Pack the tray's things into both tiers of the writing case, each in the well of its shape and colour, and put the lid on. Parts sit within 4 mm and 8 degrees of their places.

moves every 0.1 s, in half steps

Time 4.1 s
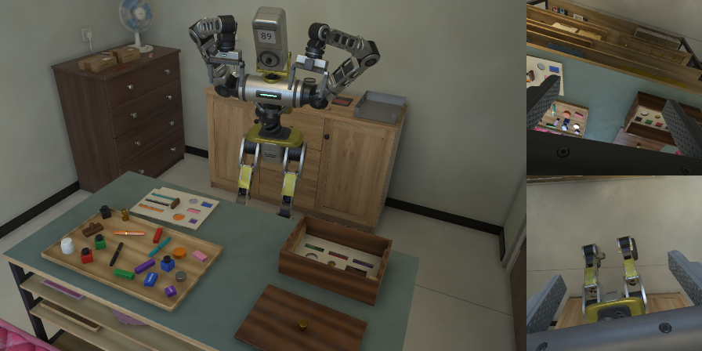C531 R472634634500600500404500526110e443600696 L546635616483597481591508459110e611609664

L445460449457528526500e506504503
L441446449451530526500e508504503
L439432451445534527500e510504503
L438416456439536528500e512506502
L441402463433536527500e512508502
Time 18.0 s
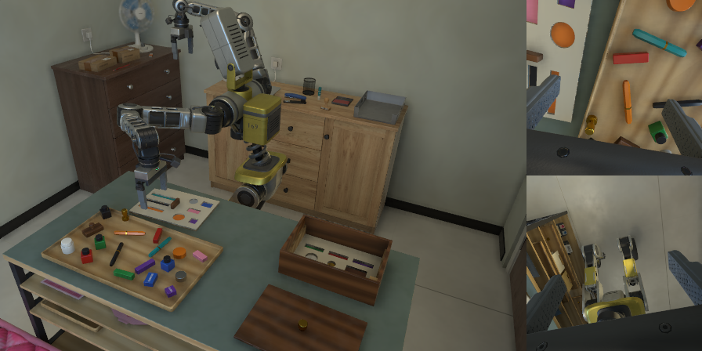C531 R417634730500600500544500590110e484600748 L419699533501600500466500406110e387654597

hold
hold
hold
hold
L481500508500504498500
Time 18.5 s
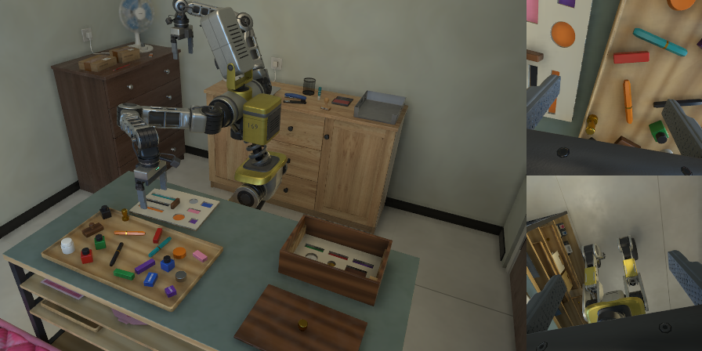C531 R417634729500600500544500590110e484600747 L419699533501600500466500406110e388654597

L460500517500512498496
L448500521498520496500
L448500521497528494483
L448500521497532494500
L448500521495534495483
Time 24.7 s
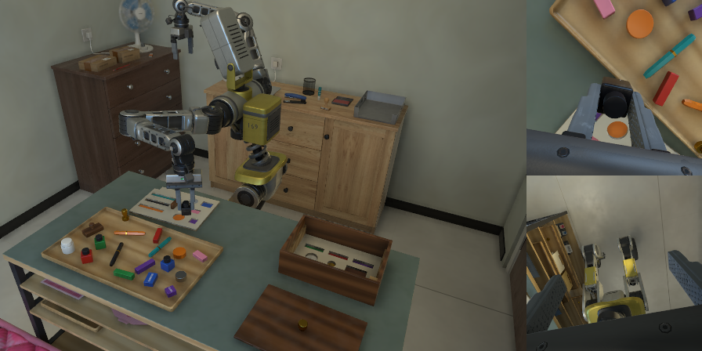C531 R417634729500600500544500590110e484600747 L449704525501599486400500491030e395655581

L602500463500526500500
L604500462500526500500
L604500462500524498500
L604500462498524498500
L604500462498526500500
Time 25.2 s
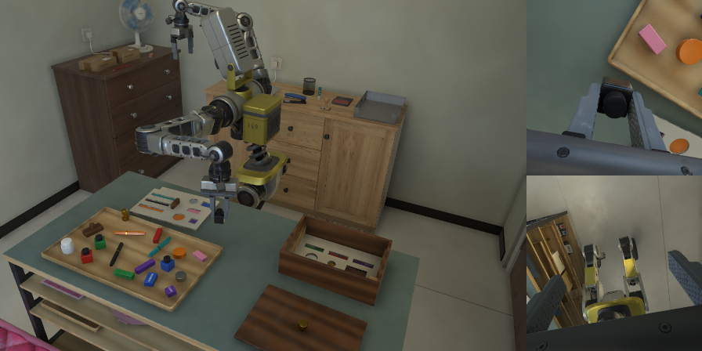C531 R417634729500600500544500590110e484600747 L474704516499599487401500512030e416659558

L604500462500526500500
L604502462500524500500
L604500462498522500500
L604500464498520500500
L604502464498516500500
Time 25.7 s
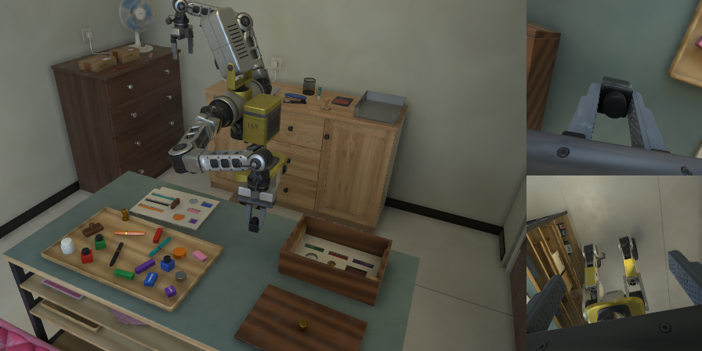C531 R417634729500600500544500590110e484600747 L505705505495599488407499536030e447669546

L602502463498512500500
L596504463498508498500
L579504470498504498500
L556506479
L529504488
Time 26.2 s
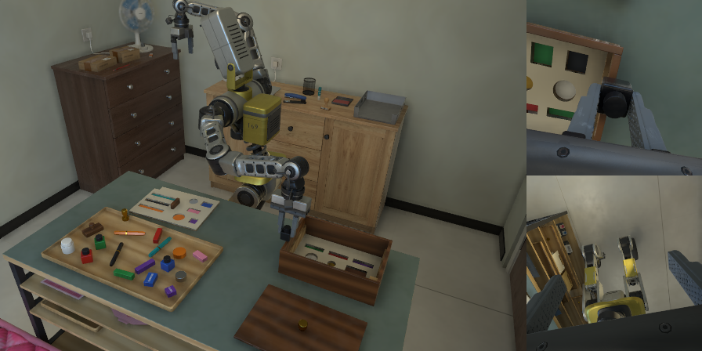C531 R417634729500600500544500590110e484600747 L528706498494599488410500543030e475668547

hold
L500498498
L500498498
hold
hold
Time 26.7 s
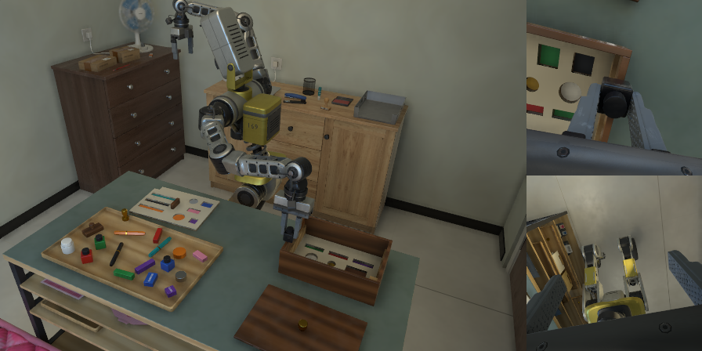C531 R417634729500600500544500590110e484600747 L529706497494599488409500542030e476668547

L500500500 B499500500
B490500499
B476500496
B465500494
B464500494
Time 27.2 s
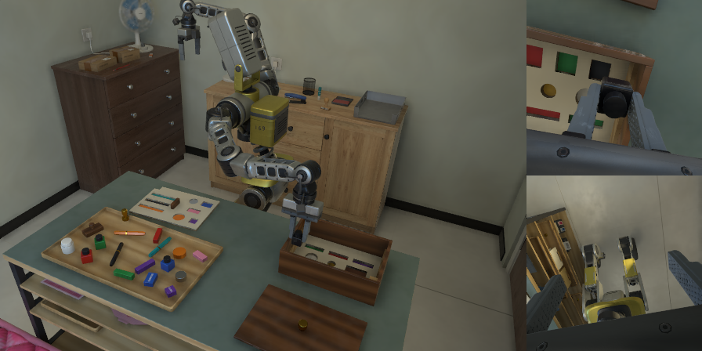C531 R425634726500600500545500589110e492600744 L535706493494599487410500543030e483668543

B475500496
hold
hold
hold
hold
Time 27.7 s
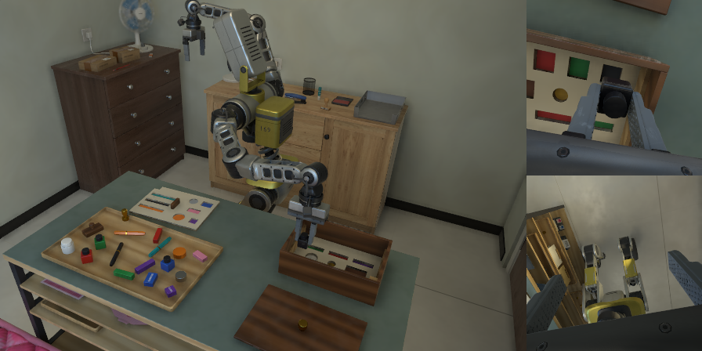C531 R431634724500600500545500589110e498600741 L539706490494599488410500544030e488668541

hold
hold
hold
hold
L502522502
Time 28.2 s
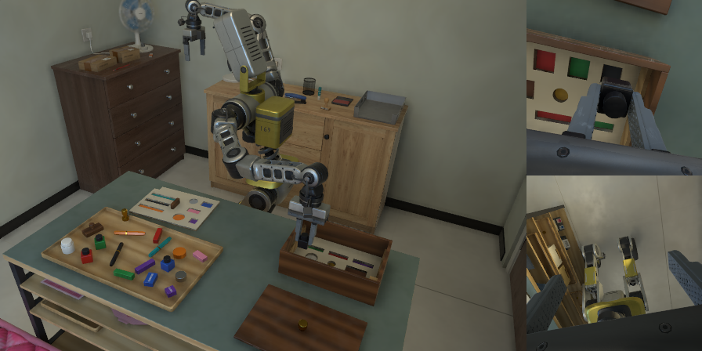C531 R431634724500600500545500589110e498600741 L539706490494599488410500544030e488668541

L504544503
L502562502
L500566500
L500558500
L500544500
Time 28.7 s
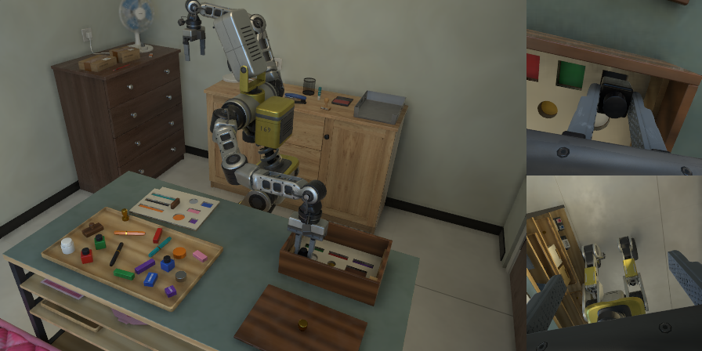C531 R431634724500600500545500589110e498600741 L540722490494599488410500544030e486674541

L500524500
hold
hold
hold
L500506500
L500514498
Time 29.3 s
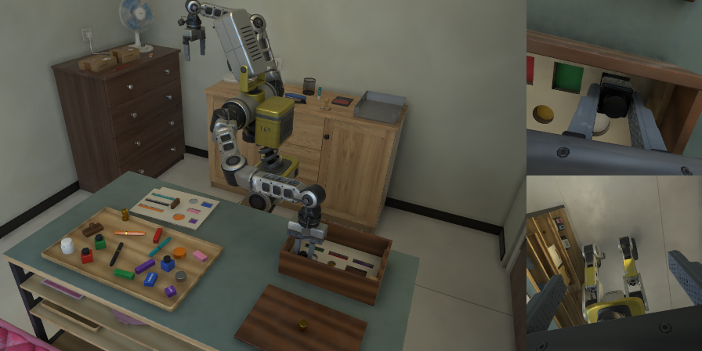C531 R431634724500600500545500589110e498600741 L540725490494599488410500544030e486675541

L500518498498498502500
L500518500
L500516502500500500500
L500514500
L500510498
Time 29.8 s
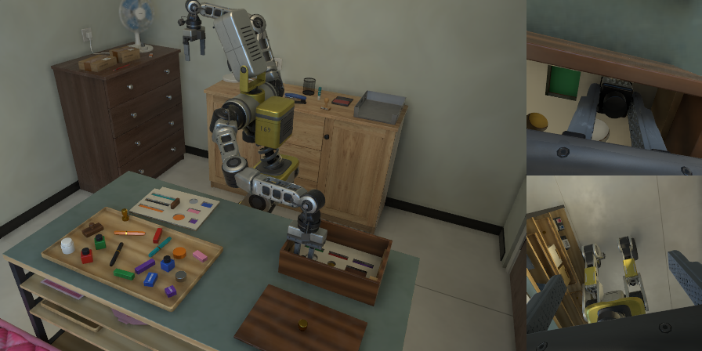C531 R431634724500600500545500589110e498600741 L540729490494599487410500544030e486677541

hold
L500500500
hold
L500500500500500500510
hold
hold
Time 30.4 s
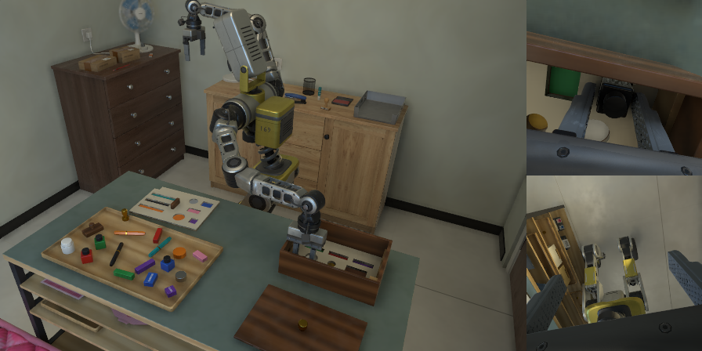C531 R431634724500600500545500589110e498600741 L540729490494599487410500544040e486677541

hold
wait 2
L500486500
L500470500
L500452500
L494438501
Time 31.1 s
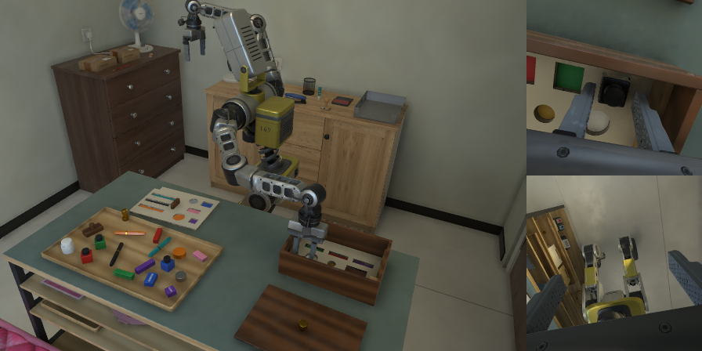C531 R431634724500600500545500589110e498600741 L540724490494599487410500544040e486675541

L472428502
L442428505
L416446509498502500500
L400470509
L392488510498504502500
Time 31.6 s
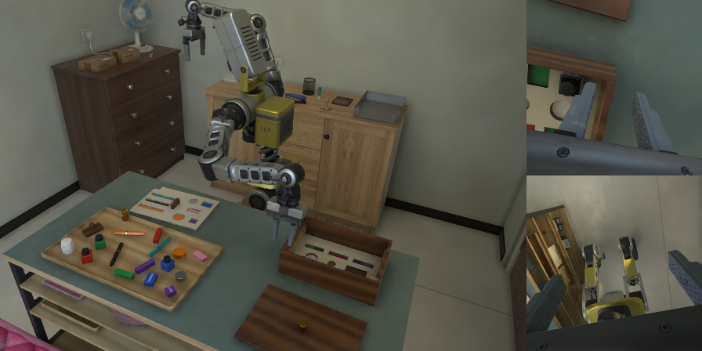C531 R431634724500600500545500589110e498600741 L520708492494599486410501544040e468670539

L390496510498506502503
L391500512498508502500
L388500510498508502500
L388500510498508502500
L390500510496508502500
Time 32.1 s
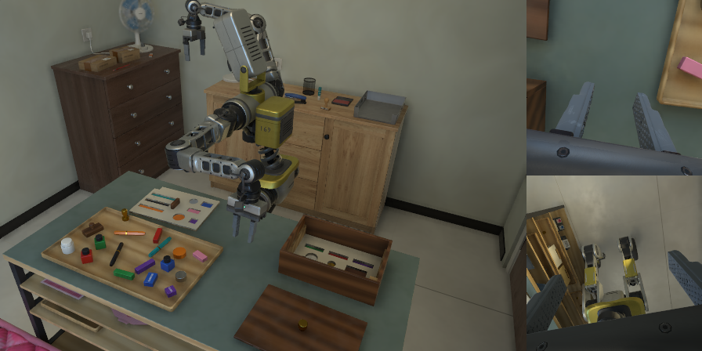C531 R431634724500600500545500589110e498600741 L490708494491598483414500551043e440664545

L390500510496508502500
L390500510497510504504
L390500510497510504500
L391500512496508502500
L388500510496508502500
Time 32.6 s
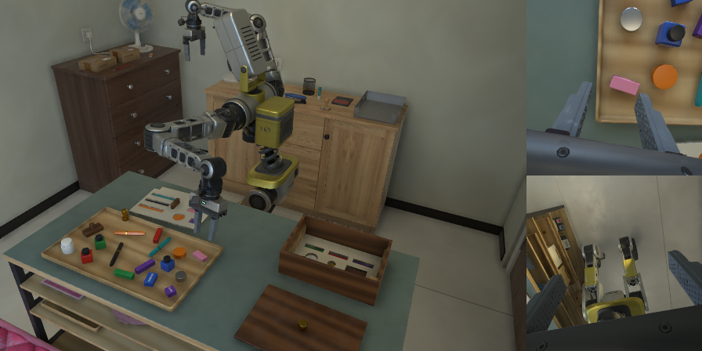C531 R431634724500600500545500589110e498600741 L460708497486597480418500558047e420656559

L390498510496508502503
L390498510496510502500
L390500510497510504500
L390500510497508504500
L390500510497508504500
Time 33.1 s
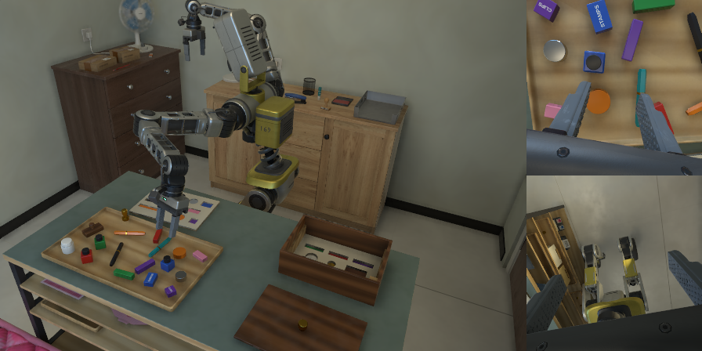C531 R431634724500600500545500589110e498600741 L431708499482596478423500564050e409651574

L388500510496510502500
L389500512496510502503
L391500512497508504500
L390500510497508504500
L390502510497508504500
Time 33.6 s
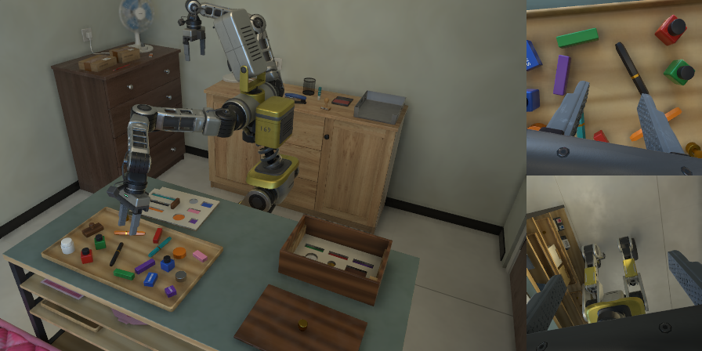C531 R431634724500600500545500589110e498600741 L401708502477595477429500570053e403651585

L388504510497508504500
L390506510497508504500
L391508512498506502500
L393510512498504502500
L392514510498504502500
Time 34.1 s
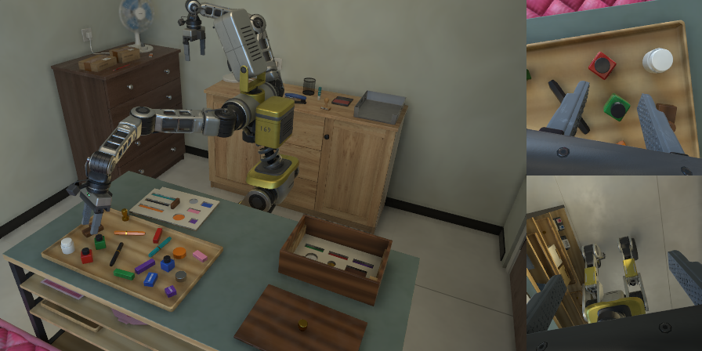C531 R431634724500600500545500589110e498600741 L374710504474594476433500574053e401655589

L396524509
L406532508
L432538507
L462538503
L486524500
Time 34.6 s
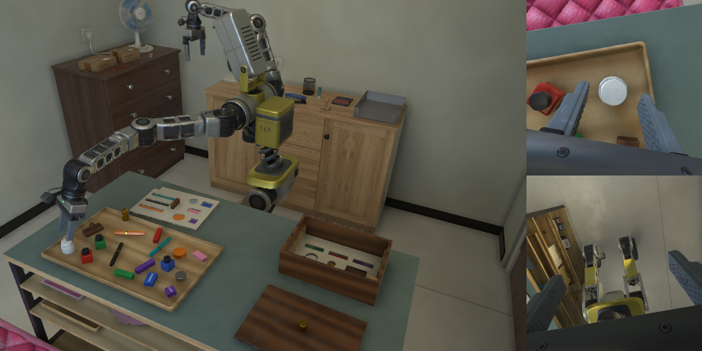C531 R431634724500600500545500589110e498600741 L352719506473593476433500574053e402663583

hold
hold
hold
L500514500
L500530500
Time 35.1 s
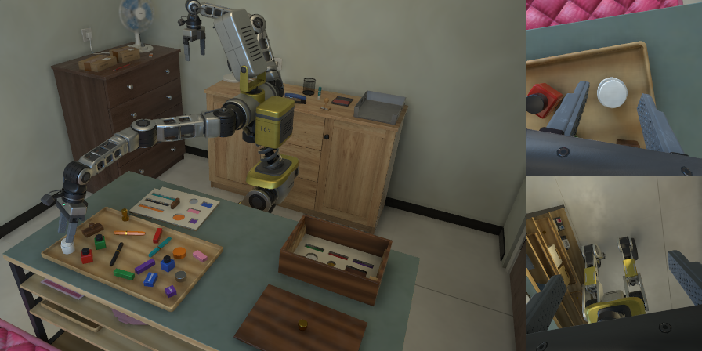C531 R431634724500600500545500589110e498600741 L352721506473593476433500575053e403664582

L500540498
L500538498
L502530500
L500522500
hold
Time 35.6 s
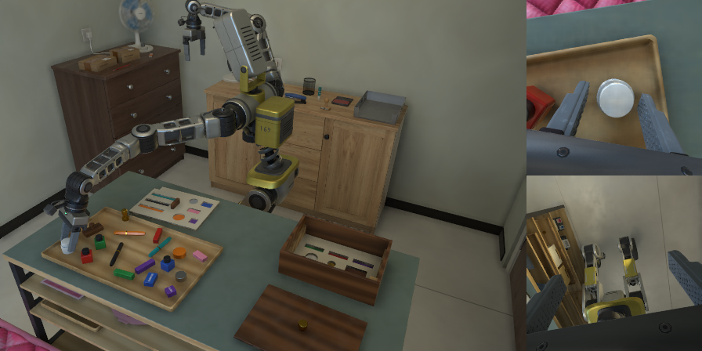C531 R431634724500600500545500589110e498600741 L352729506473593476433500575053e403668581

hold
hold
L500500502500500500474
hold
L500500500
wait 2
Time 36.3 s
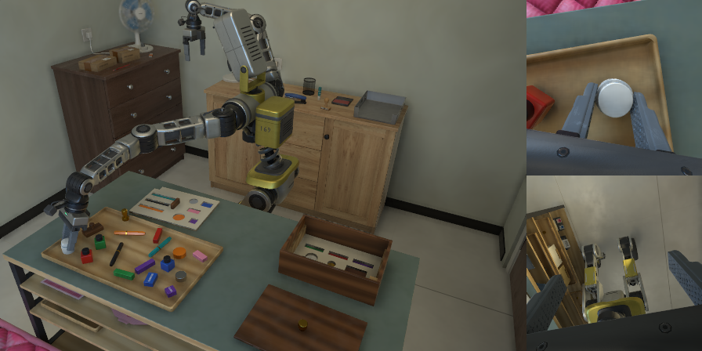C531 R431634724500600500545500589110e498600741 L352729506473593476433500575036e403669581

hold
L500486500
L502470500
L508452501
L518440500
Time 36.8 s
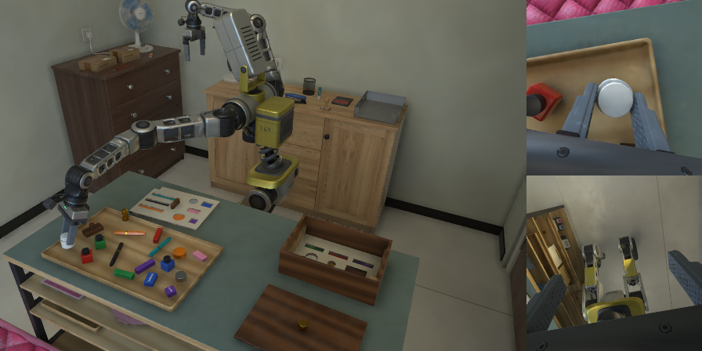C531 R431634724500600500545500589110e498600741 L354722506473593476433500575036e402665583

L544432498
L572434497
L592446496500498500500
L602460497
L606472496500496500500
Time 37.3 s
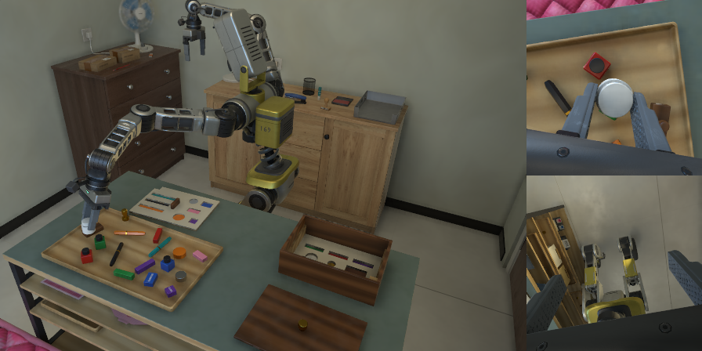C531 R431634724500600500545500589110e498600741 L373708506473593476433500574036e401653590

L610480496500494498500e501480508
L610486496500492498500e502486502
L610490496502490500500e505488493
L612492494502490500500
L612494494500490498500
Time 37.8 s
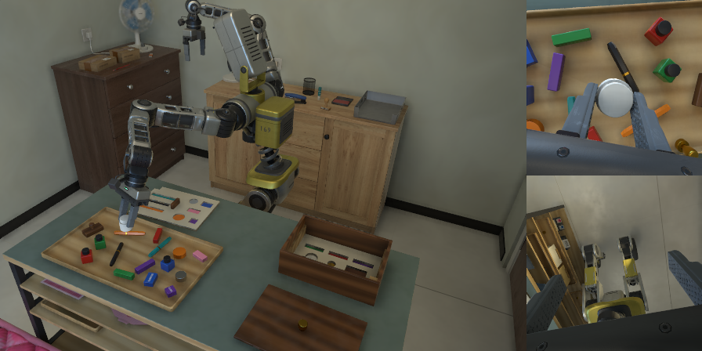C531 R431634724500600500545500589110e498600741 L405704505475593474427499568036e402648590

L612498496500490498500
L610500496500492500500
L610500496500492500500
L612500496500490498500
L612500496500490498500
